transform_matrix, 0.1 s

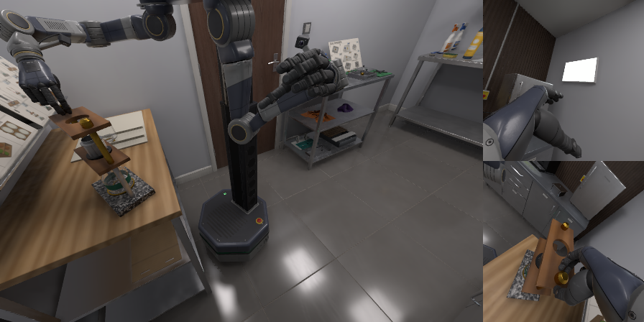R 503 -138 1178, 0 0 -100, 16 99 0, 32, tips 15 23 124, 24 70 125, 6 71 125, -10 41 66, -21 39 59. L 239 477 1281, 92 -28 -26, -38 -63 -67, 96, tips 15 12 123, 21 -106 124, 4 -106 125, -13 -107 122, -28 -104 102. Base. Camera 497 667 1385, -53 -58 -62, -71 70 -5
right matrix: -0.987 0.163 0.001 0.503 0.163 0.987 0.003 -0.138 -0.001 0.003 -1.000 1.178; gripper: 0.032; thumb: 0.015 0.023 0.124; index: 0.024 0.070 0.125; middle: 0.006 0.071 0.125; ring: -0.010 0.041 0.066; little: -0.021 0.039 0.059
left matrix: -0.027 -0.380 0.924 0.239 -0.721 -0.633 -0.282 0.477 0.692 -0.674 -0.257 1.281; gripper: 0.096; thumb: 0.015 0.012 0.123; index: 0.021 -0.106 0.124; middle: 0.004 -0.106 0.125; ring: -0.013 -0.107 0.122; little: -0.028 -0.104 0.102
base: 0.000 0.000 0.000

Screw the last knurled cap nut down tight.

right matrix: -0.961 -0.278 0.006 0.503 -0.278 0.961 0.007 -0.138 -0.008 0.005 -1.000 1.179; gripper: 0.033; thumb: 0.015 0.022 0.124; index: 0.023 0.070 0.125; ring: -0.010 0.040 0.065
left matrix: -0.027 -0.381 0.924 0.240 -0.722 -0.632 -0.282 0.477 0.692 -0.674 -0.258 1.281
